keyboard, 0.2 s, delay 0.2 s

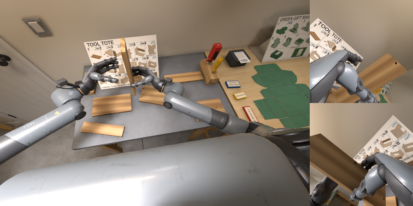R -108 457 381, -99 0 -16, -16 0 99, 74, tips 17 1 125, 28 92 125, 6 92 124, -17 91 121. L -175 387 363, 98 2 18, 18 -3 -98, 96, tips 17 11 122, 29 -105 124, 6 -105 125, -18 -105 121. Base. Head -9 62. Camera 699, 0 89 46, 100 0 0

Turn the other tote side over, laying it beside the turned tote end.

R> x15 index 0 1 0 L> d17 r1 w3 e1
